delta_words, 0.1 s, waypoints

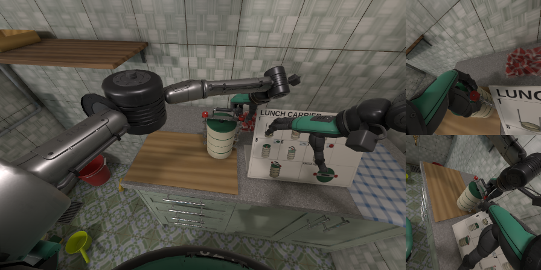R 249 324 262, 0 100 0, -57 0 82, 96, tips 15 -33 109, 21 126 110, 3 127 111, -13 127 108, -30 122 87. L 160 362 468, 3 100 5, 45 3 -89, 29, tips 15 -25 124, 24 -69 125, 6 -69 125, -10 -40 66, -22 -39 59. Base. Head 8 45. Camera 1504, 0 71 71, 100 0 0

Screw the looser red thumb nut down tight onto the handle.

R left 1 up 3 tipaway 0t500501501i500501499m500500500l500500500 L right 0 tipnear 1 ccw 5 close 9t500493500i500507500m500508500r500500499l501501500 B500500500 E504500
